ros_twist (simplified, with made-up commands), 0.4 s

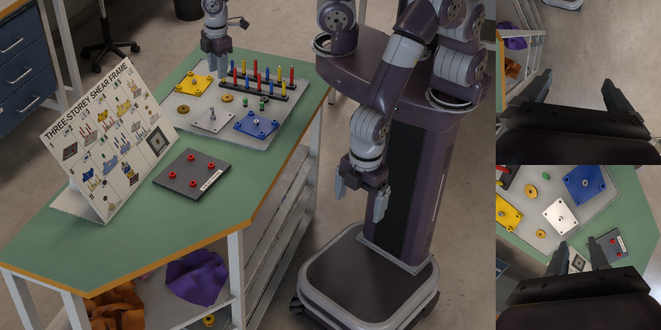R 273 -447 1016, 1 0 -100, 17 98 0, 38. L 461 214 1035, 0 0 -100, 0 100 0, 94. Base. Camera 1354 778 2031, -53 -55 -65, -70 71 -2

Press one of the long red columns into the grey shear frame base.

right_twist: {linear: {x: -0.192, y: -0.054, z: -0.073}, angular: {x: -0.01, y: 0.01, z: -0.71}}
right_gripper: {position: 0.038}
left_twist: {linear: {x: 0.000, y: 0.000, z: 0.000}, angular: {x: 0.00, y: 0.00, z: 0.00}}
left_gripper: {position: 0.094}
cmd_vel: {linear: {x: 0.000, y: 0.000}, angular: {z: 0.000}}
